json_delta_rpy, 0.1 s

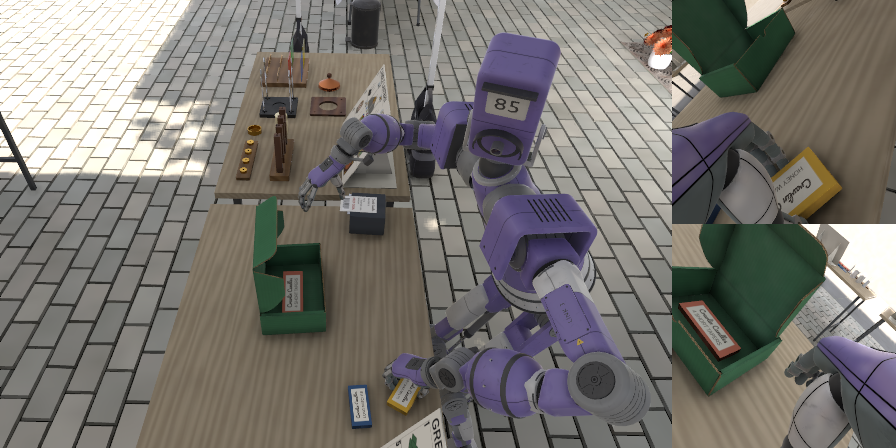R 431 -281 159, 0 0 -100, 96 28 0, 96, tips 15 -12 123, 21 106 124, 4 106 125, -12 106 122. L 298 250 17, -1 0 -100, -67 74 0, 47, tips 15 -14 124, 21 -77 125, 4 -75 125, -13 -74 122. Base. Camera 574 856 1108, -12 -73 -67, -99 14 1

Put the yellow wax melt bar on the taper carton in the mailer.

{"right": {"grip": 0.99}, "left": {"position": {"x": 8.8, "y": -4.9, "z": 9.0}, "grip": 0.34}}
